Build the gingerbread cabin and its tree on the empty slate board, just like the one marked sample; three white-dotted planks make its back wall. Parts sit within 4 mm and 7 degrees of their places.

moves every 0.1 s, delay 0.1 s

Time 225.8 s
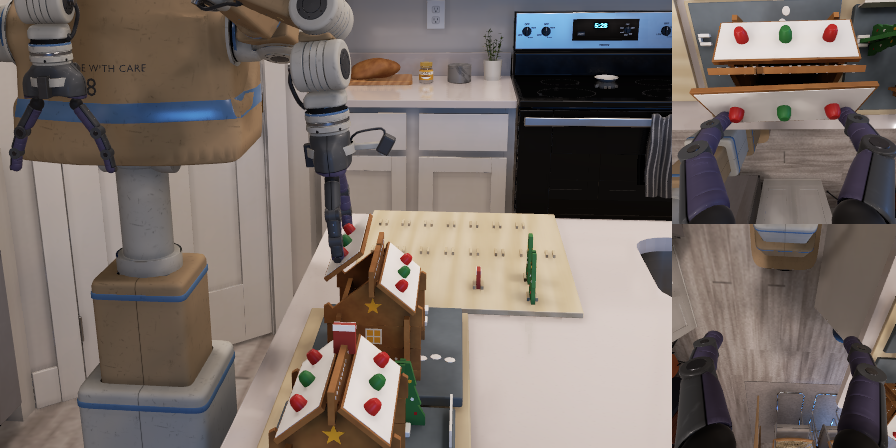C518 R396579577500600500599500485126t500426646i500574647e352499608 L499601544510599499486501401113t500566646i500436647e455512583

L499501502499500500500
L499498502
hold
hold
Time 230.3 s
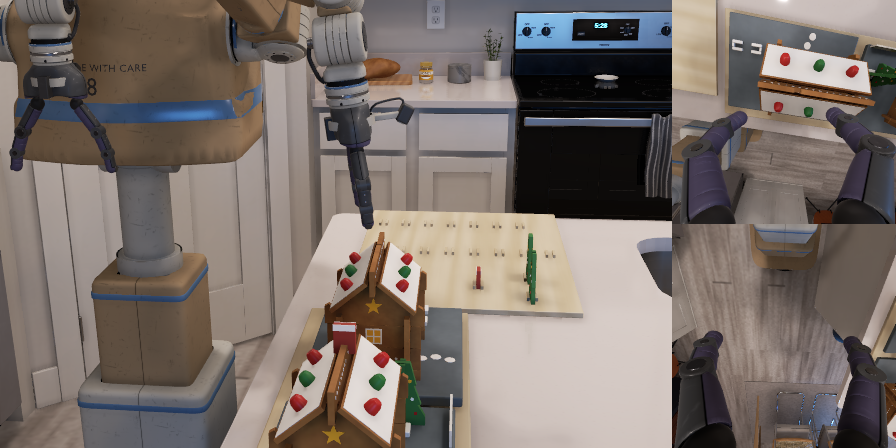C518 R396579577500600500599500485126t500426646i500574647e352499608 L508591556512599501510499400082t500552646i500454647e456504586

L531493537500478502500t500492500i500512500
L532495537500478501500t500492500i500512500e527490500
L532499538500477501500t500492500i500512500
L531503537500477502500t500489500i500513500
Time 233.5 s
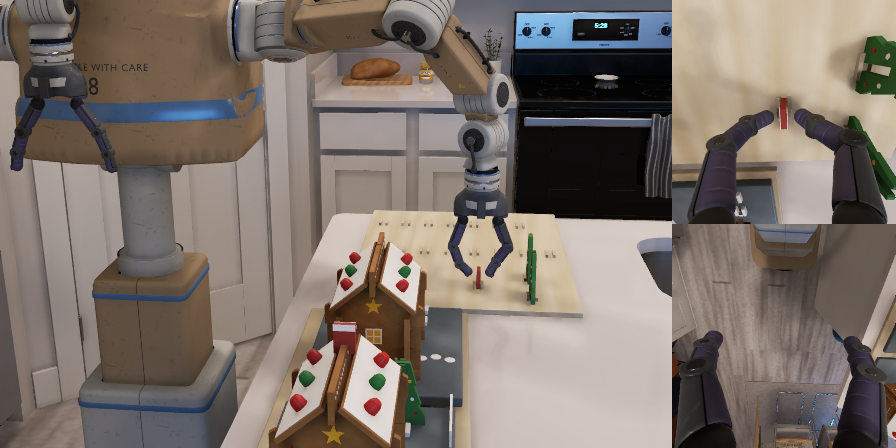C518 R397579577500600500599500485126t500426646i500574647e351499608 L560641617500600500599500484021t500519646i500482646e530528599

hold
Lt500495500i500504500
hold
L499499501t500495500i500504500
Lt500495500i500504500
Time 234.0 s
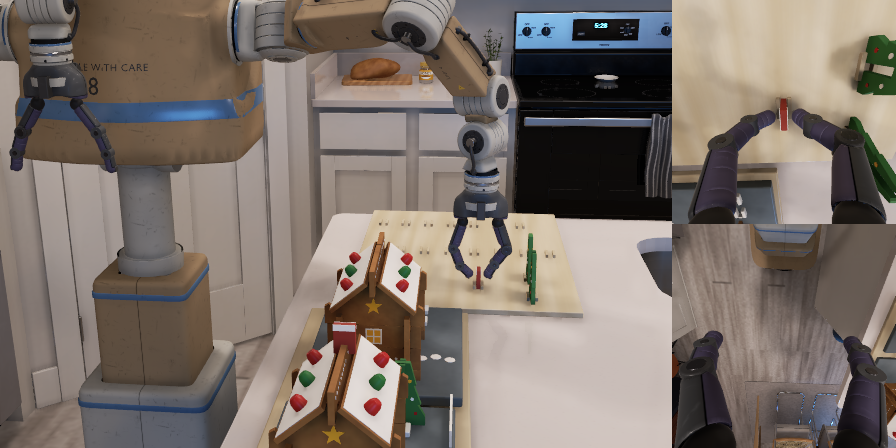C518 R397579577500600500599500485126t500426646i500574647e351499608 L560641617500600500599500484015t500516646i500484646e530528599

Lt500495500i500504500
Lt500495500i500504500
Lt500495500i500505500
Lt500499500i500501500
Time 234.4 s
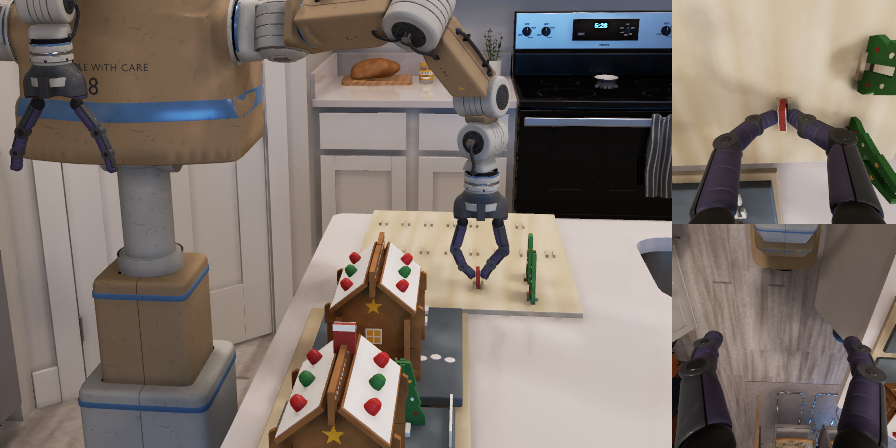C518 R397579577500600500599500485126t500426646i500574647e351499608 L560641617500600500599500484005t500510646i500488647e530528599

Lt500497498i500506497
Lt500493496i500511495
Lt500492496i500513494
Li500512495
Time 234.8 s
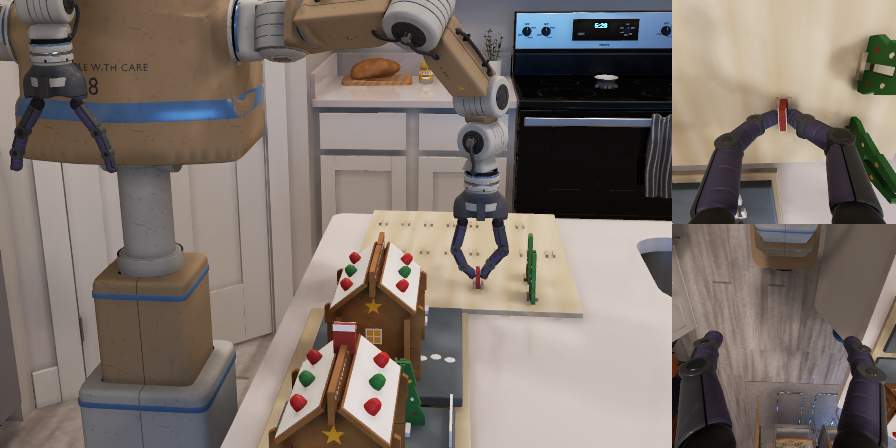C518 R397579577500600500599500485126t500426646i500574647e351499608 L560641617500600500599500484003t500509646i500489646e530528599

L499494502t500492497
L499486502
L498481501
L499480501
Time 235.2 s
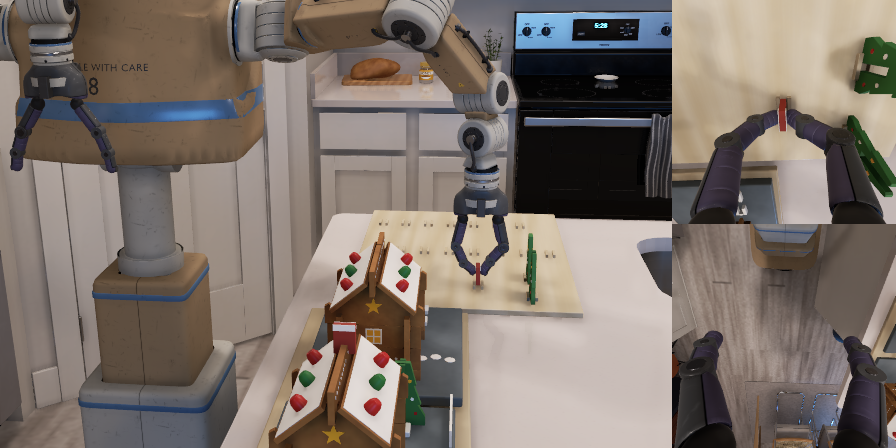C518 R397579577500600500599500485126t500426646i500574647e351499608 L560639618500600500599500484002t500508646i500490646e529527598

L499485501
L499493501
hold
hold
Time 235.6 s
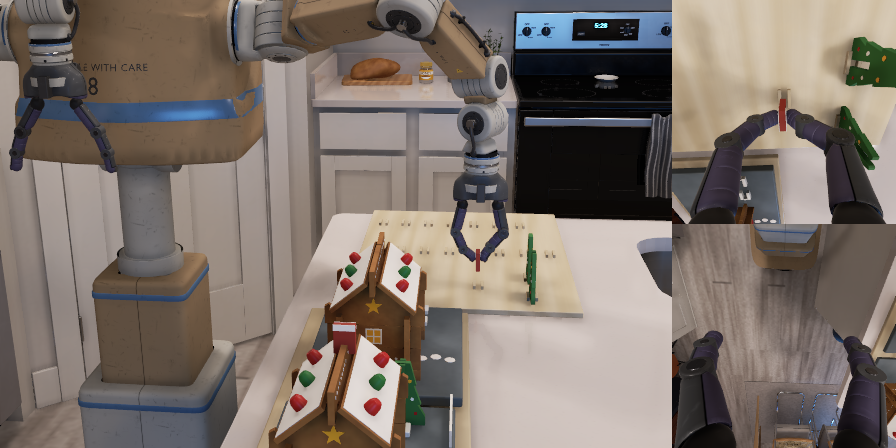C518 R396579577500600500599500485126t500426646i500574647e351499608 L560633617500600500599500484002t500508646i500490646e527523597

hold
L498490500500501500500
L497481497500503500500
L493472488500508500500
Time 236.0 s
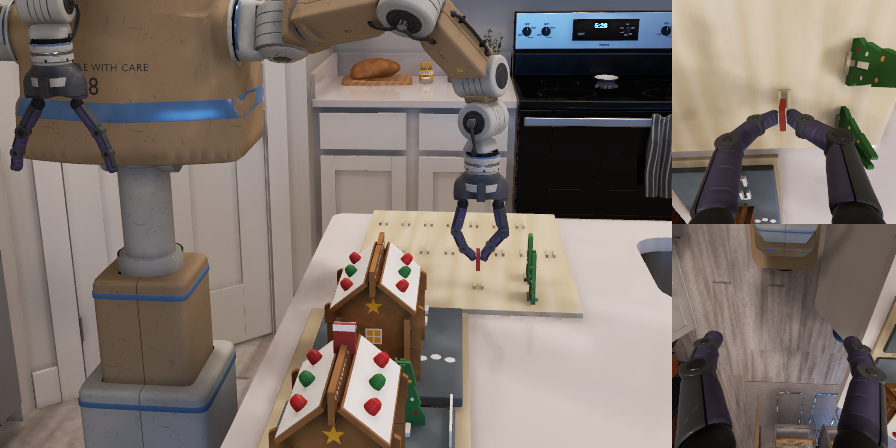C518 R397579577500600500599500485126t500426646i500574647e351499608 L560632617500600500599500484002t500508646i500490646e527522597

L489466480500513500500
L482463468500520500500
L476462458500527501500e460475486
L472464453501530501500
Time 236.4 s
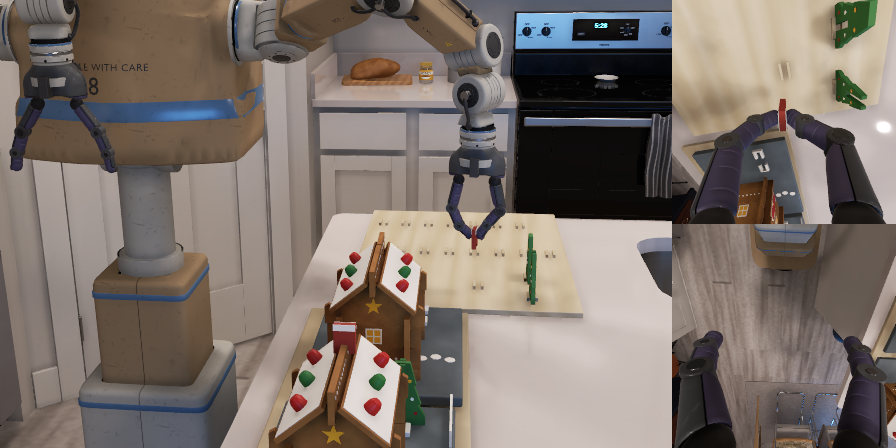C518 R397579577500600500599500485126t500426646i500574647e351499608 L556618607501600500593500464002t500508646i500490646e515513591

L469467451501532501500
L466471451500533501500
L463473450500533501500
L461476451500532500500
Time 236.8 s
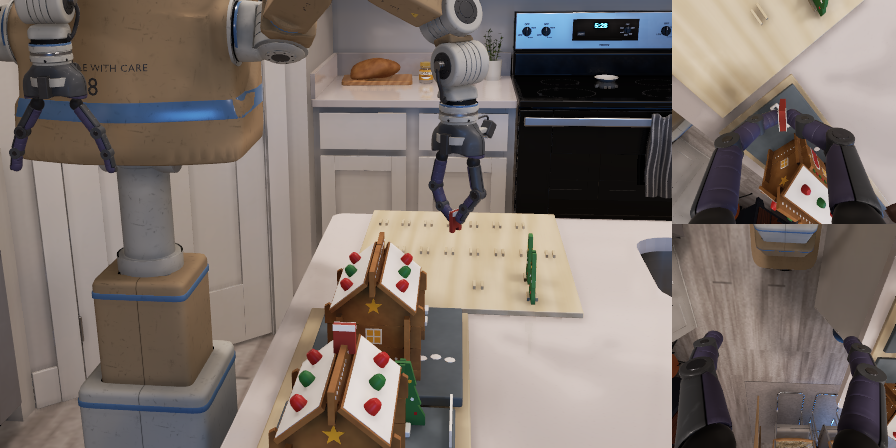C518 R396579576500600500599500485126t500426646i500574647e352499608 L543604585500600501566501425002t500508646i500490646e495505585

L460479454500532500500
L458481457501532501500
L459483461500530501500
L463487466500526501500
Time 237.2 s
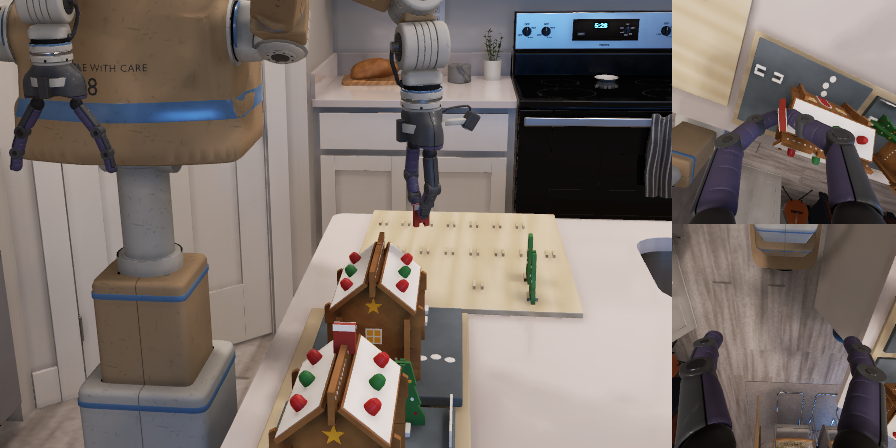C518 R396579576500600500599500485126t500426646i500574647e352499608 L527595563501600503522502403002t500508646i500490646e479503584

L470492474500520500500
L479497484499514500500
L486499490499509501500
L493499496499504501500
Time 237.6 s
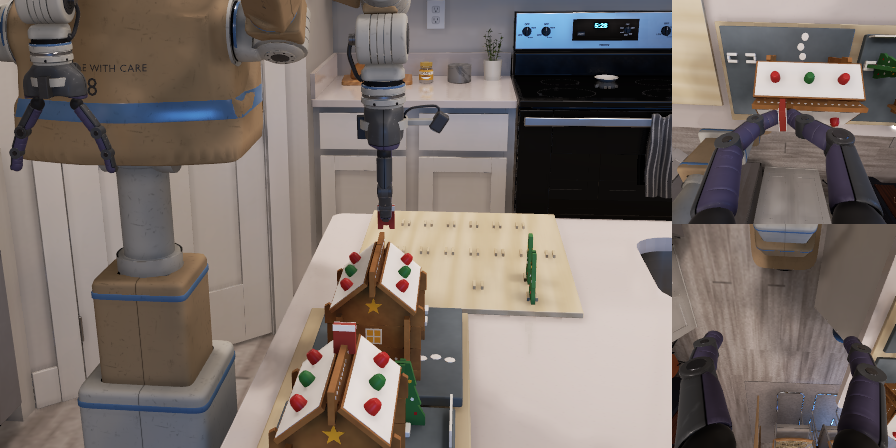C518 R396579576500600500599500485126t500426646i500574647e352499608 L515592551502600503492503400002t500508646i500490646e472504583

hold
L499499502
hold
hold
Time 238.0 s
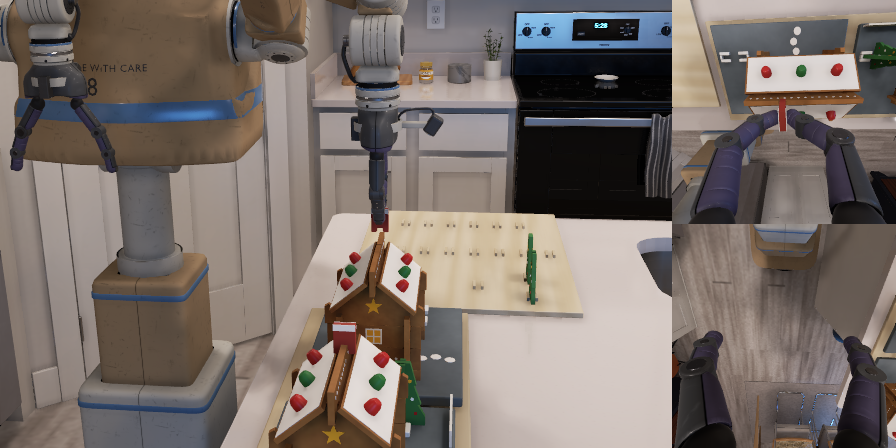C518 R397579577500600500599500485126t500426646i500574647e352499608 L512592548501600502486502401002t500508646i500490646e472504583

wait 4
L499501503
L499504503500501500500
L499505503
L499505502499500500500e503501499
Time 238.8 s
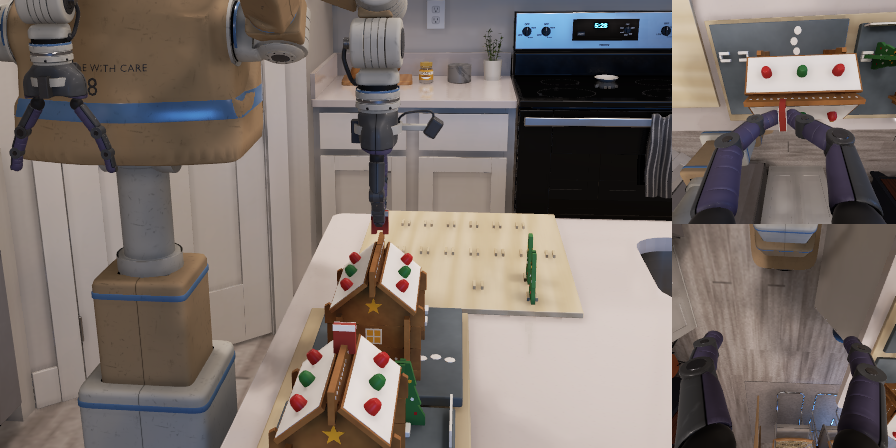C518 R397579577500600500599500485126t500426646i500574647e352499608 L512593549501600502486502401002t500508646i500490646e472505583

L499505502499500500500e503502499
L500505502
L499505502
L499504501
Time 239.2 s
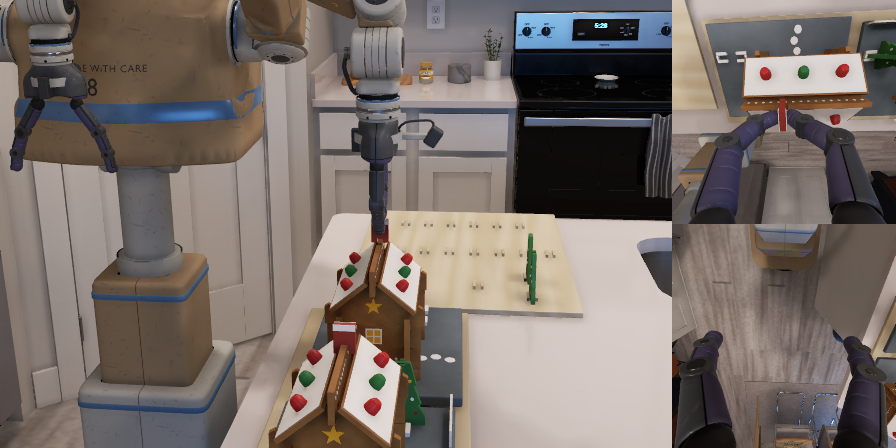C518 R397579577500600500599500485126t500426646i500574647e352499608 L512597549501600501485502401002t500508646i500490646e472506582

L499505502
L499505502
hold
hold
